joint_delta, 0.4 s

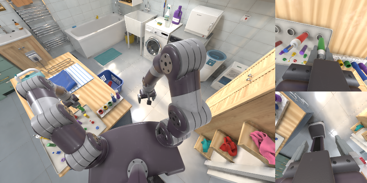R joints -10 6 25 127 0 22 10, 319 -144 271, 0 0 -100, 0 -100 0, 94. L joints 31 49 20 79 0 31 5, 449 425 144, 0 0 -100, 59 -80 0, 27. Torso joints 894. Base. Camera 11 -11 896, 53 -11 -84, -21 -98 0

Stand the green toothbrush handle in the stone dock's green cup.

R500500500499500500500500 L397418514569502502601495 B500500500
